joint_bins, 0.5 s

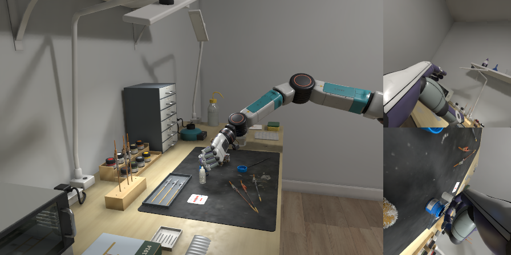R joints -47 127 33 68 8 12 21, 790 -471 48, 80 -43 -42, 36 90 -24, 0, tips 18 42 103, 21 52 102, 7 33 70, -8 29 64, -17 31 57. L joints 65 17 -9 136 29 -76 85, 563 70 352, 50 -86 -11, -81 -41 -41, 93, tips 15 10 122, 21 -103 119, 4 -105 123, -13 -106 119, -28 -101 98. Torso joints 155. Camera 1250 389 440, -44 -86 -25, -89 46 -3

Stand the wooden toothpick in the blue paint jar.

128 128 128 129 128 127 128 0 128 128 128 128 128 128 128 128 128 128 128 128 128 128 128 128 128 127 127 128 129 128 255 128 128 128 128 128 128 128 128 128 128 128 128 128 128 128 128
